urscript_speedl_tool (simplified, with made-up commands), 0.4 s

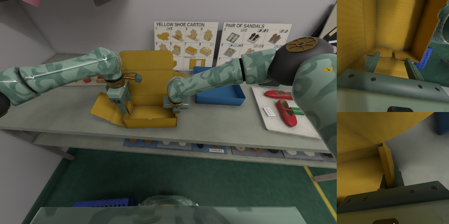R 33 474 380, -1 95 30, 100 0 3, 10. L -196 402 359, 2 100 0, -4 0 -100, 69. Base. Head 0 52. Camera 495, 0 79 62, 100 0 0

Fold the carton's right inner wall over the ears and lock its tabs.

right: speedl(in_tool([0.005, 0.000, -0.013, 0.00, 0.00, 0.00]), a=5)
right: rq_move(235)
left: speedl(in_tool([-0.001, 0.001, -0.040, 0.00, 0.00, 0.00]), a=5)
left: rq_move(95)
set_base([0.000, 0.000, 0.000])
set_head([0.00, 0.00])
